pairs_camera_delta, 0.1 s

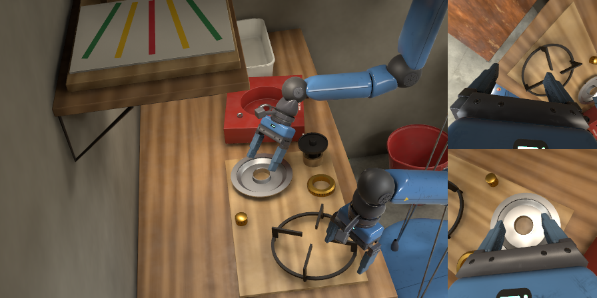R 111 33 1777, -40 89 21, -67 -44 59, 76. L 283 237 1412, -13 72 68, -61 -60 52, 94. Base. Camera 1291, -10 -74 -66

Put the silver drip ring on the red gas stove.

R: position x=-2 y=+7 z=+2 | L: position x=+0 y=+0 z=+0 | base forward=+0 left=+0 turn_left=+0.0
